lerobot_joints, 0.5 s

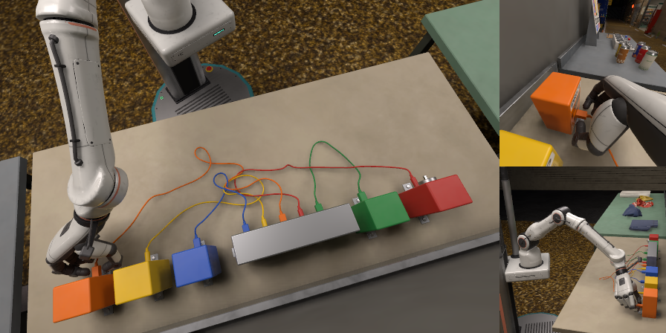R joints 37 50 74 -71 40 123, 660 -582 850, 46 -20 -87, -42 -91 -1, 19, tips 24 39 154, 24 95 156, 9 63 100, -14 58 87, -31 57 78. Torso joints 479. Base. Camera 865 -220 1510, -29 16 -94, 59 81 -4
{"j1.pos": 37.5, "j2.pos": 49.9, "j3.pos": 74.4, "j4.pos": -70.6, "j5.pos": 40.3, "j6.pos": 122.7, "grip.pos": 14, "thumb_x.pos": 23.6, "thumb_y.pos": 39.2, "thumb_z.pos": 154.4, "index_x.pos": 24.2, "index_y.pos": 95.3, "index_z.pos": 156.2, "middle_x.pos": 9.1, "middle_y.pos": 63.4, "middle_z.pos": 99.5, "ring_x.pos": -14.1, "ring_y.pos": 58.2, "ring_z.pos": 87.4, "little_x.pos": -31.2, "little_y.pos": 56.6, "little_z.pos": 78.2, "t1.pos": 479.0, "forward.pos": 0.0, "left.pos": 0.0, "turn_left.pos": 0.0}

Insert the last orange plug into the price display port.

{"j1.pos": 37.8, "j2.pos": 45.4, "j3.pos": 77.6, "j4.pos": -69.2, "j5.pos": 40.8, "j6.pos": 120.6, "grip.pos": 13, "thumb_x.pos": 23.8, "thumb_y.pos": 40.0, "thumb_z.pos": 153.9, "index_x.pos": 24.3, "index_y.pos": 94.4, "index_z.pos": 156.2, "middle_x.pos": 9.1, "middle_y.pos": 61.4, "middle_z.pos": 104.5, "ring_x.pos": -14.1, "ring_y.pos": 58.3, "ring_z.pos": 92.9, "little_x.pos": -30.2, "little_y.pos": 55.6, "little_z.pos": 84.2, "t1.pos": 479.1, "forward.pos": 0.1, "left.pos": 0.0, "turn_left.pos": 0.0}
